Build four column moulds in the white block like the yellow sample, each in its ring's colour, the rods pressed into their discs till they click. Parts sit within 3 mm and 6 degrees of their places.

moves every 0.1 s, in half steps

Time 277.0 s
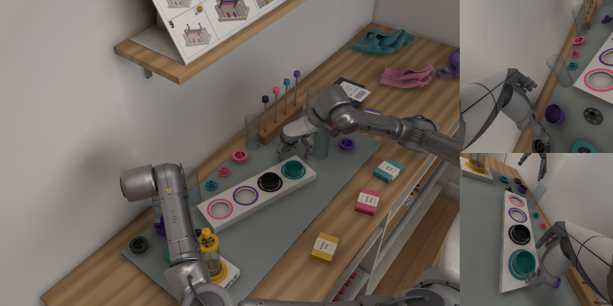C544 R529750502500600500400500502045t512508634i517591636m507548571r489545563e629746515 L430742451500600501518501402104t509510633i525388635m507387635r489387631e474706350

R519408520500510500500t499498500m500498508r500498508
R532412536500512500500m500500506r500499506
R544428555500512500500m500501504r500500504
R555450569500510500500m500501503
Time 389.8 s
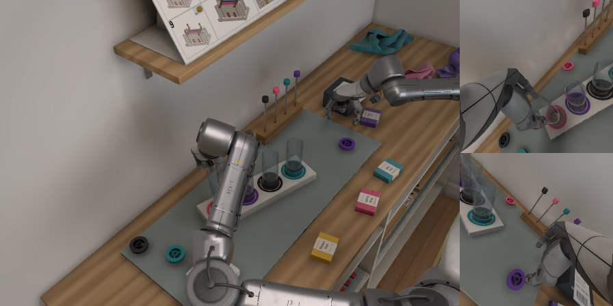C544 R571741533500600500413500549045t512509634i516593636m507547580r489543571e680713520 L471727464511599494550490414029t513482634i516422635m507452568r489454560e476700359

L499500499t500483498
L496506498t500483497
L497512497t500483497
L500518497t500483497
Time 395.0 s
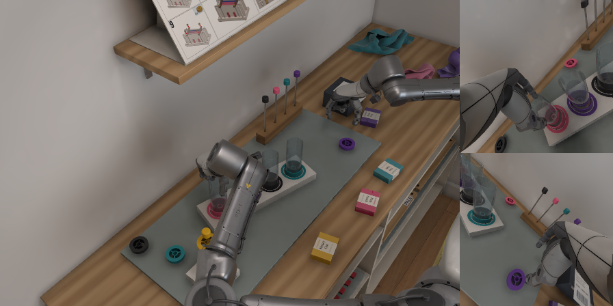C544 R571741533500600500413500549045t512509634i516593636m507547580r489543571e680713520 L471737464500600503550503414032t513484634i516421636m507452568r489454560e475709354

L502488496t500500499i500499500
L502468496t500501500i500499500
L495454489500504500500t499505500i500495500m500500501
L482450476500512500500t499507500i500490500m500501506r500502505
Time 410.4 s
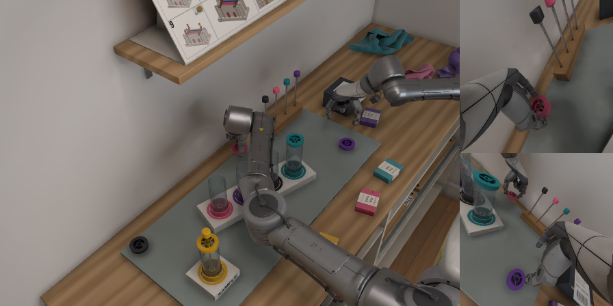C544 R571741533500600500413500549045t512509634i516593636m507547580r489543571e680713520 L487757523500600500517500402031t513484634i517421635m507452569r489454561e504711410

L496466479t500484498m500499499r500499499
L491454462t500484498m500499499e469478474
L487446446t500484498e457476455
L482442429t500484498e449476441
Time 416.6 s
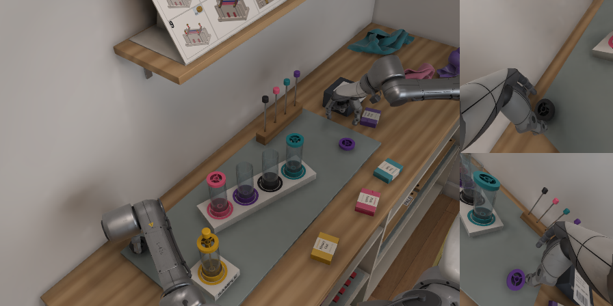C544 R571741533500600500413500549045t512509634i516593636m507547580r489543571e680712520 L413760436500600500534500406044t512491634i516408635m507453580r489456571e474713342

L503506497
hold
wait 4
L503498500
hold
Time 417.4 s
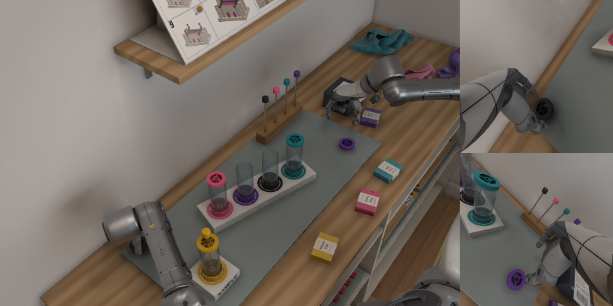C544 R571741533500600500413500549045t512509634i516593636m507547580r489543571e680713520 L413762436500600500534500406044t512491634i516408635m507453580r489456571e475713342

hold
hold
L503508500t500497500i500503500
L503518500t501496500i500505500
L501520499i500505500
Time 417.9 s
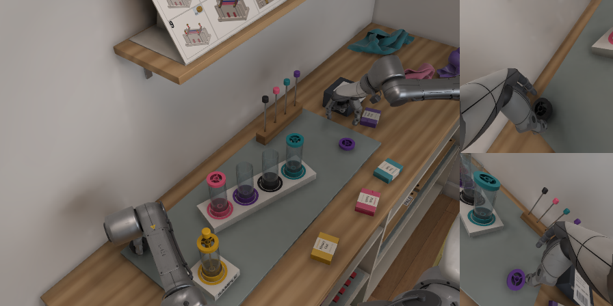C544 R571741533500600500413500549045t512509634i516593636m507547580r489543571e680713520 L414764436500600500534500406041t512489634i516410635m507453580r489456571e475714343

L500516497t501497500i500505500
L503512497t501497500i500505500
L503506497i500505500
Li500505500
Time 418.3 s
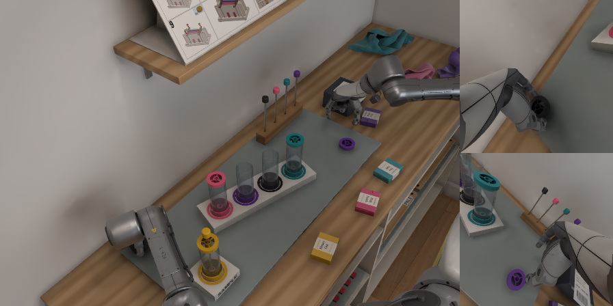C544 R571741533500600500413500549045t512509634i516593636m507547580r489543571e680713520 L413767436500600500534500406034t513485634i516417635m507453580r489456571e475716343

Lt500498500i500505500
Lt500497500i500502500
Lt500496500i500505499r500500499
L501488499t500490499i501510498m500500497r500500497
L501474499t501485498i502516497
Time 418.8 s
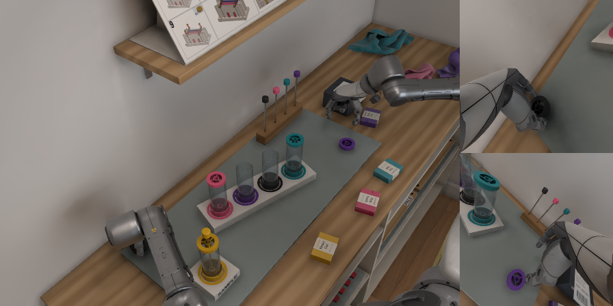C544 R571741533500600500413500549045t512509634i516593636m507547580r489543571e680713520 L413766436500600500534500406032t513485634i516420635m507453579r489456570e475716343

L501464499t501485498i502514497m500500496r500500497
L503460497t501483498i502516497m500500497r500500497
L503466497t501483498m500500497r500500497
L501478499t501483498m500500497r500500497
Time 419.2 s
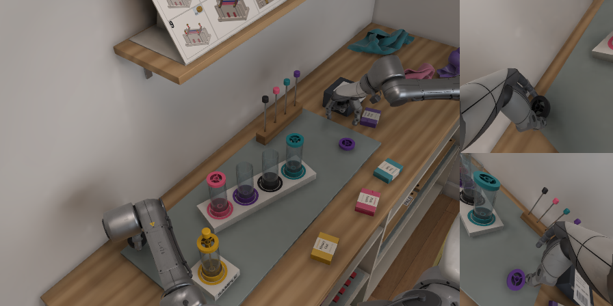C544 R571741533500600500413500549045t512509634i516593636m507547580r489543571e680712520 L414759436500600500534500406030t513484634i517421635m507453575r489456566e474712342

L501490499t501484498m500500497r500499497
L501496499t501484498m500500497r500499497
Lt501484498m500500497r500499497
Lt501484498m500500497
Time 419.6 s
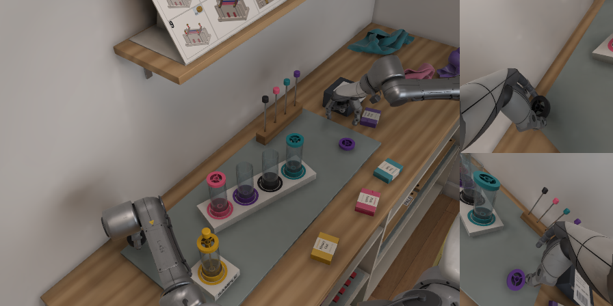C544 R571741533500600500413500549045t512509634i516593636m507547580r489543571e680713520 L413758436500600500534500406030t513484634i517421635m507453571r489455562e474712342

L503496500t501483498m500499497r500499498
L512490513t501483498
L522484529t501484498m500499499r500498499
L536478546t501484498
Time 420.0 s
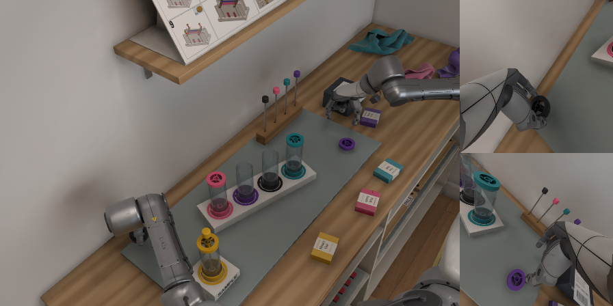C544 R571741533500600500413500549045t512509634i516593636m507547580r489543571e680713520 L416756440500600500534500406031t513483634i517421635m507452568r489454560e474711344

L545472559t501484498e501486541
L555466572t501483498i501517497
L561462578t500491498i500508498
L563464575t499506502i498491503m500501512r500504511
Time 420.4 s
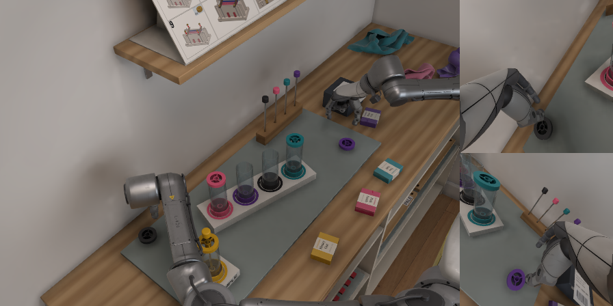C544 R571741533500600500413500549045t512509634i516593636m507547580r489543571e680712520 L427750455500600500534500406005t516466632i518438632m507452568r489453560e475708353

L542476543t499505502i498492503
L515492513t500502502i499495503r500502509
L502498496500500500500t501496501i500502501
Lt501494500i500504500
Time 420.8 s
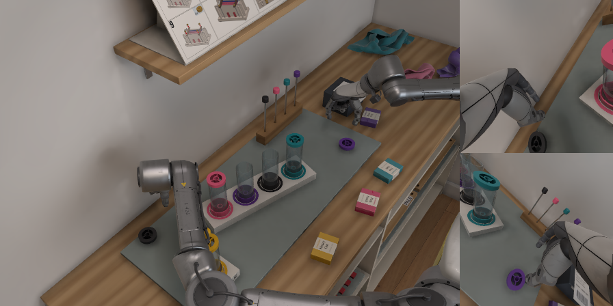C544 R571741533500600500413500549045t512509634i516593636m507547580r489543571e680712520 L432747461500600500535500406011t515469634i517431636m507453580r489457571e475707357

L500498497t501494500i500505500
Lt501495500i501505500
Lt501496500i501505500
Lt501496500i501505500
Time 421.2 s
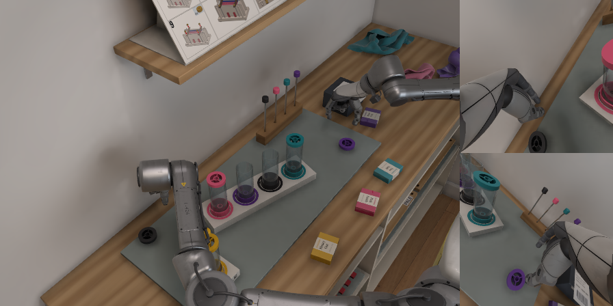C544 R571741533500600500413500549045t512509634i516593636m507547580r489543571e680712520 L432747461500600500534500406001t516463634i517437636m507453580r489456571e475707357

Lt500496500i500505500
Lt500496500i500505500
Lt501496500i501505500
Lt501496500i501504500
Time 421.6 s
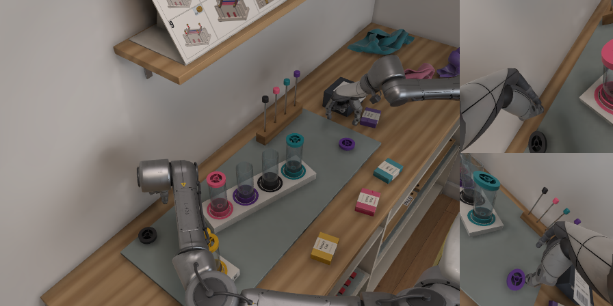C544 R571741533500600500413500549045t512509634i516593636m507547580r489543571e680712520 L432747461500600500534500406000t517458634i518443636m507453580r489456571e475707357

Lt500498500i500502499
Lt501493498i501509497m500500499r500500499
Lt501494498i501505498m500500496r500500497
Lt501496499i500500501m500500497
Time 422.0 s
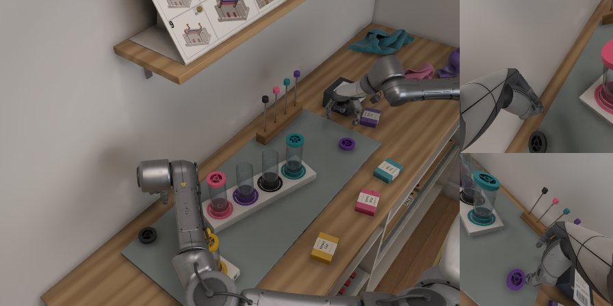C544 R571741533500600500413500549045t512509634i516593636m507547580r489543571e680712520 L432747461500600500534500406000t517458635i518447635m507453578r489456570e475707357

Lm500500499r500500499
Lt501493498i500503499m500500502
L500498494t501496499i501503499m500500501
L497502491t498509501i499490502m500500501r500500501
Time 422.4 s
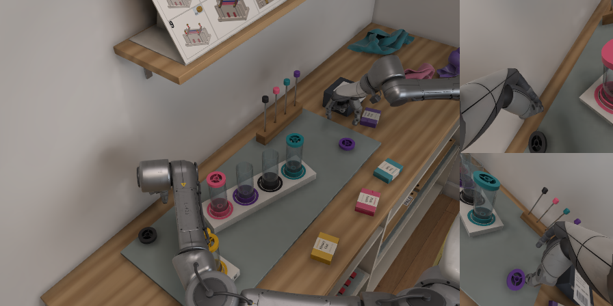C544 R571741533500600500413500549045t512509634i516593636m507547580r489543571e680712520 L432747461500600500534500406000t517456634i518444636m507453578r489456569e475707357

L493504487t495527500i498472501m500500502r500500502
L490506484t495533499i498465499r500500502
L488508481
L485510478
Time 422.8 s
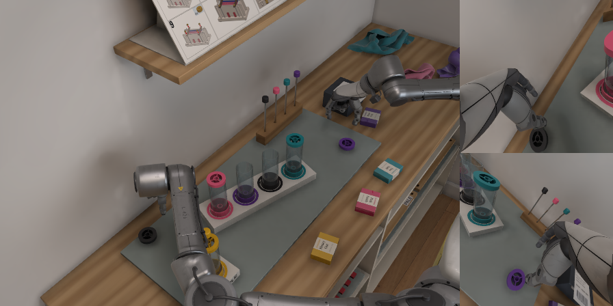C544 R571741533500600500413500549045t512509634i516593636m507547580r489543571e680712520 L429749458500600500534500406039t512487634i516411636m507453580r489456571e475708355

L485510476
L482514473
L481516471
L479516473
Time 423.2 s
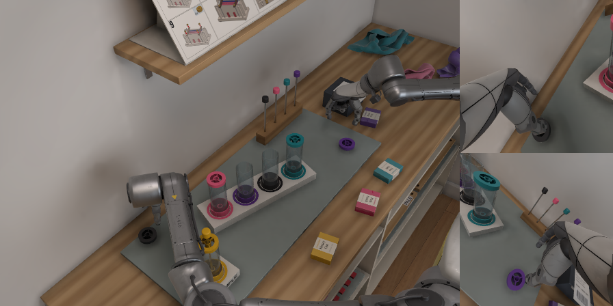C544 R571741533500600500413500549045t512509634i516593636m507547580r489543571e680712520 L425752453500600500534500406044t512491634i516407635m507453580r489456571e475710352

L479516473
L482516473
L485514476
L486514480
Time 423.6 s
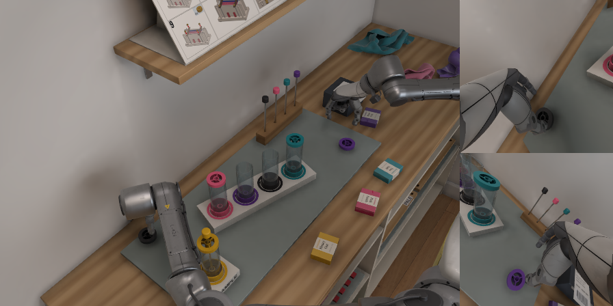C544 R571741533500600500413500549045t512509634i516593636m507547580r489543571e680712520 L421756448500600500534500406044t512491634i516407635m507453580r489456571e475712349

L489514483
L490514484
L493512487
L497510491
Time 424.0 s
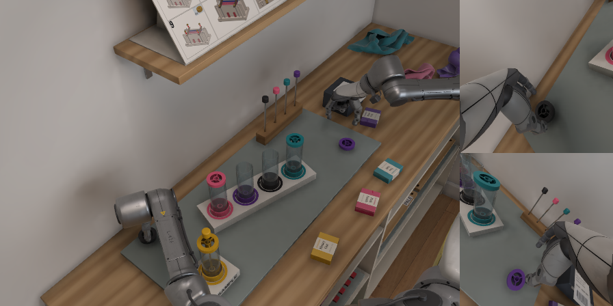C544 R571741533500600500413500549045t512509634i516593636m507547580r489543571e680712520 L419759445500600500534500406044t512491634i516407635m507453580r489456571e475713347

L499510496
L500508497
L500506497
L503504497
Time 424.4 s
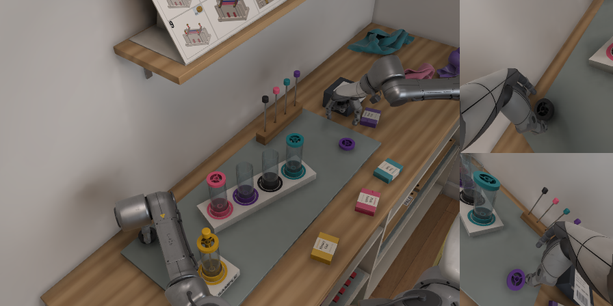C544 R571741533500600500413500549045t512509634i516593636m507547580r489543571e680712520 L418761444500600500534500406044t512491634i516407635m507453580r489456571e475714347

L503502497
hold
hold
L501508499t500499500i500502500
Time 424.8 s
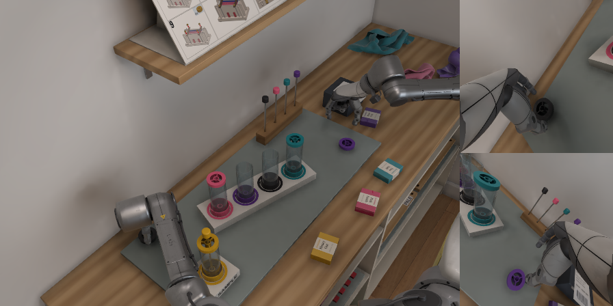C544 R571741533500600500413500549045t512509634i516593636m507547580r489543571e680712520 L418762444500600500534500406044t512491634i516407635m507453580r489456571e475715347

L501518499t501496500i500505500
L500522497t501495500i500506500
L500520497i500505500
L501512499t500497500i500505500
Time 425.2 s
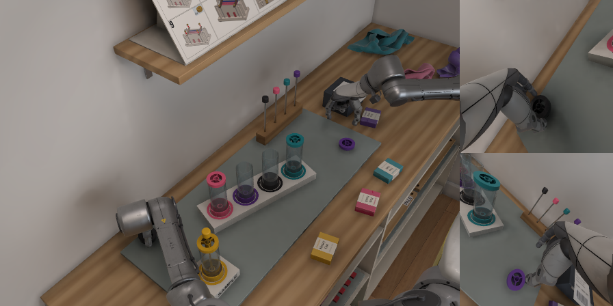C544 R571741533500600500413500549045t512509634i516593636m507547580r489543571e680712520 L418767444500600500534500406037t513486634i516414635m507453580r489456571e475717347

L501506499t500498500i500505500
Li500505500
Lt500498500i500505500
Lt500497500i500505500
L503496497t500498500i501503500
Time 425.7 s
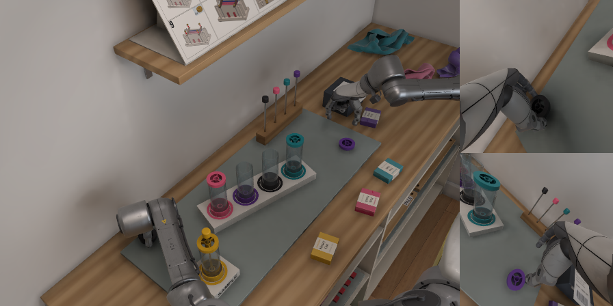C544 R571741533500600500413500549045t512509634i516593636m507547580r489543571e680712520 L418767444500600500534500406033t513485634i516419635m507453580r489456571e475718348

L503486497t500492500i501508499m500500498r500500498
L500474497t501485498i502514497m500500496r500500497e497482508
L501464499t501485498i501514497r500500497
L501460499t501483498i501516497m500500497r500500497
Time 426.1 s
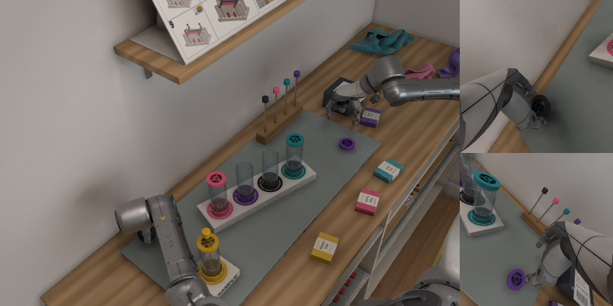C544 R571741533500600500413500549045t512509634i516593636m507547580r489543571e680712520 L418763444500600500534500406031t513484634i517420635m507453576r489456568e475714347

L501468499t501483498m500500497r500500497
L501478499t501483497m500500497r500500497
L501488499t501483497m500500497r500499497
Lt501484498m500500497r500499497
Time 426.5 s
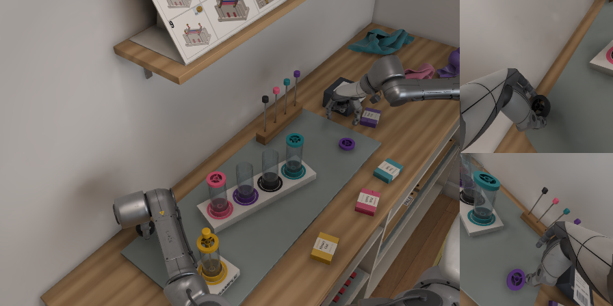C544 R571741533500600500413500549045t512509634i516593636m507547580r489543571e680712520 L418758444500600500534500406030t513483634i516420635m507453573r489456565e475712347

Lt501484498i502517497m500500497r500499497
Lt501484498m500500497r500499497
Lt501484498m500499497
Lt501483498i502516497r500499499
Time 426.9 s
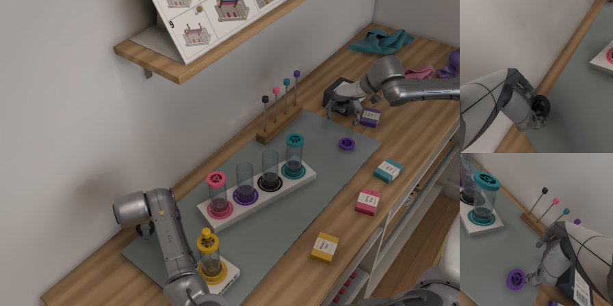C544 R571741533500600500413500549045t512509634i516593636m507547580r489543571e680712520 L418758444500600500534500406031t513483634i516420635m507452569r489455561e475712347

L503488497t501483498r500499499
L503470497t501483498
L508448500t501483498
L515432505t501483497
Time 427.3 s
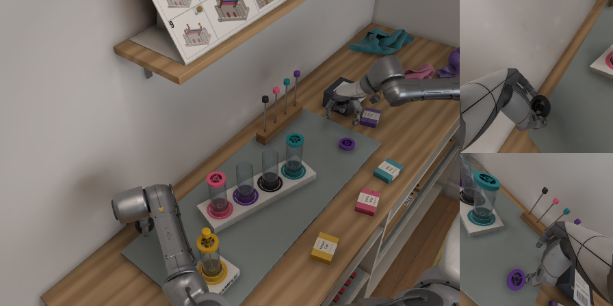C544 R571741533500600500413500549045t512509634i516593636m507547580r489543571e680712520 L419752445500600500534500406031t513483634i516420635m507452568r489454560e474710347

L528418512t501483497
L543414516t501483497
L559416524t501484498e500460508
L571428531t501484498e501460513
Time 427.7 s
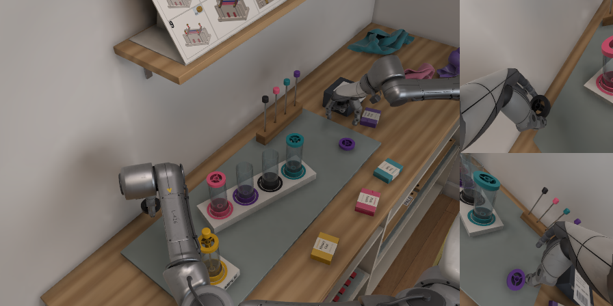C544 R571741533500600500413500549045t512509634i516593636m507547580r489543571e680712520 L427735449500600500534500406031t513483634i516420635m507452568r489454560e474702347

L578440536t501484498e502472517
L587452539t501483498e502482526
L590460542t501483498e504486524
L592470542t501483498e504488533
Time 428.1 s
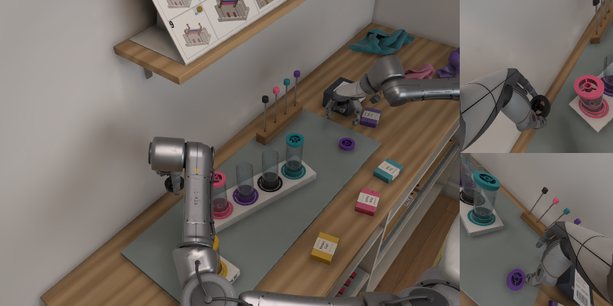C544 R571741533500600500413500549045t512509634i516593636m507547580r489543571e680713520 L445724457500600500535500406031t513483634i516420635m507452568r489454560e475696350

L594474540t500483497e505488534
L595482542t500483497
L597484543t500483497
L597488543t500484498
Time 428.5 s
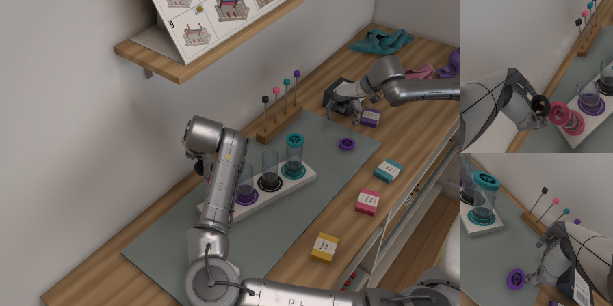C544 R571741533500600500413500549045t512509634i516593636m507547580r489543571e680713520 L466720467500600500535500406031t513483634i516420635m507452568r489454560e476694358

L595490542t500484498
L595492542t500484498
L597494543t500483497
L597496543501500499500t500483497
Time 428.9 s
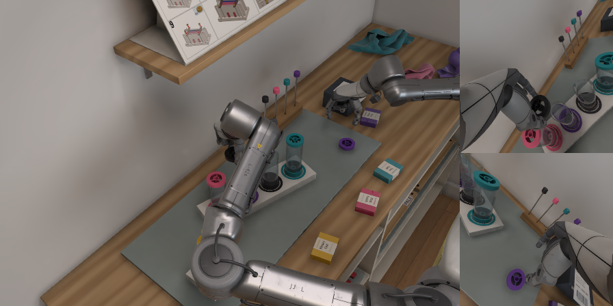C544 R571741533500600500413500549045t512509634i516593636m507547580r489543571e680713520 L487719477500600500535500406031t513483634i516420635m507452568r489454560e478693369

L591502540t500483498e521494560
L585506537t500484498
L574514531t500484498
L558522522t500483497
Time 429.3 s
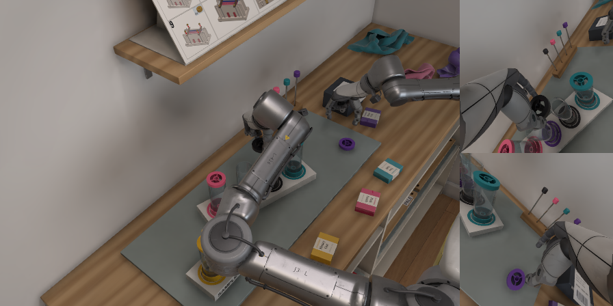C544 R571741533500600500413500549045t512509634i516593636m507547580r489543571e680712520 L505720486500600500535500406031t513483634i516420635m507452568r489454560e483693381

L538526514t500483497
L517526506t500483497
L506518500t500484498
L500510497t500484498
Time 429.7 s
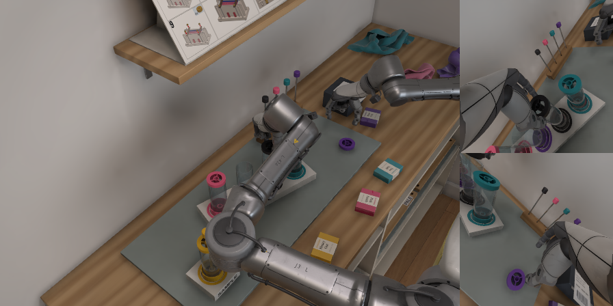C544 R571741533500600500413500549045t512509634i516593636m507547580r489543571e680713520 L510726489500600500535500406031t513483634i516420635m507452568r489454560e484696384

Lt500484498
Lt500483498
Lt500483498
Lt500483497
Lt500483497
Lt500483497
L500498494t500484498
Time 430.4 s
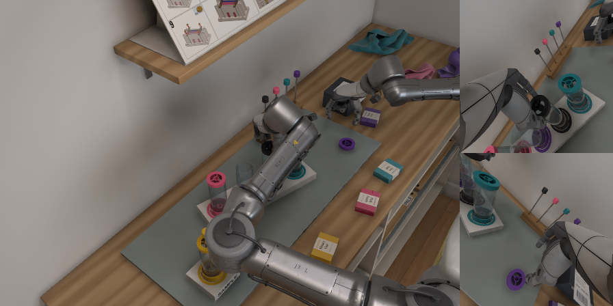C544 R571741533500600500413500549045t512509634i516593636m507547580r489543571e680712520 L510726489500600500535500406031t513483634i516420635m507452568r489454560e484696384

L499498493t500484498
Lt500484498
Lt500483497
Lt500483497
Lt500483497
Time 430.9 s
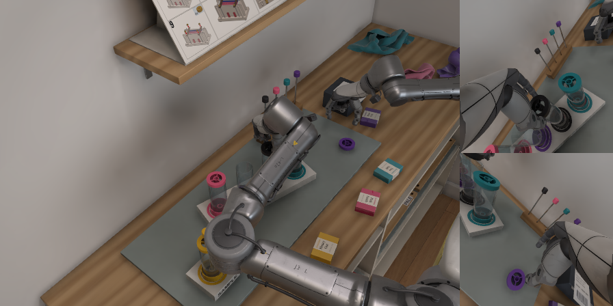C544 R571741533500600500413500549045t512509634i516593636m507547580r489543571e680712520 L510727488500600500535500406031t513483634i516420635m507452568r489454560e484696383

Lt500484498
L500498497t500484498
Lt500484498
Lt500483498
Lt500483497
Lt500483497
L500502497t500483497
L500508497t500484498
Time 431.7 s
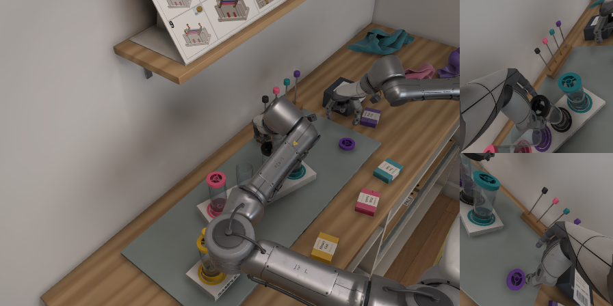C544 R571741533500600500413500549045t512509634i516593636m507547580r489543571e680712520 L510727488500600500535500406031t513483634i516420635m507452568r489454560e484697383

L500512497t500484498
L500514497t500484498
L500512497t500483498
L500510497t500483497
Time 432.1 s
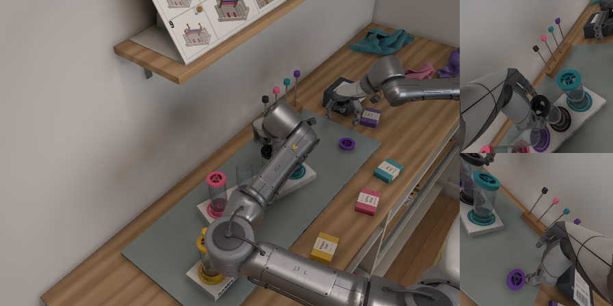C544 R571741533500600500413500549045t512509634i516593636m507547580r489543571e680713520 L510730488500600500535500406031t513483634i516420635m507452568r489454560e484699383

Lt500483497
L502500496t500483497
Lt499484498
Lt499484498
R502500496 L500498497t500487498i502513498
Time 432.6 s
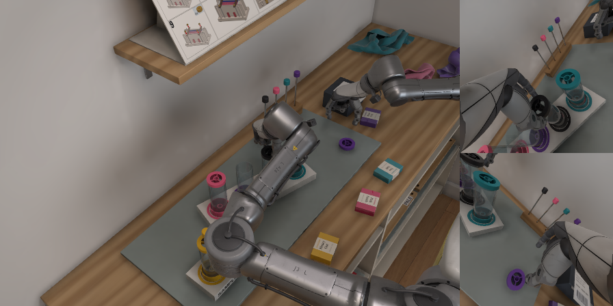C544 R571741533500600500413500549045t512509634i516593636m507547580r489543571e680712520 L510731488500600500535500406031t513483634i516420635m507452568r489454560e484699383

R507512496500496500500 L500500497t500495499i501505499
R513528496500492500500 Lt500500499i500499500
R520548495500486500500 Lt500501500
R523560492500482500500 Li500499500
